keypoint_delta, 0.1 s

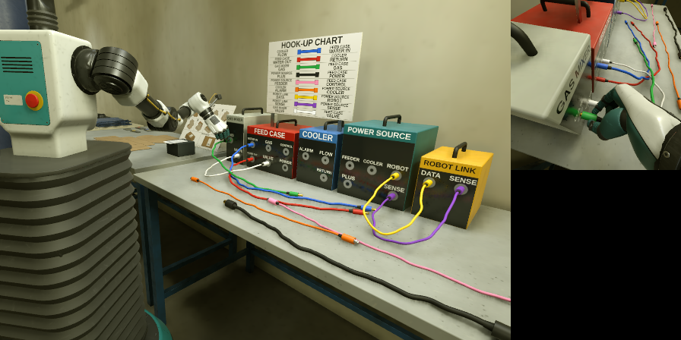R -139 255 1427, 25 84 47, 66 21 -72, 4, tips 16 35 124, 15 62 126, 7 45 63, -10 43 55, -22 42 51. Base. Camera 377, 1 28 96, 100 -3 0

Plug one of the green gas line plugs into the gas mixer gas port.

R495504495496495509507498499t500493500i500504499m500499502r500499502l500499502 B500500500
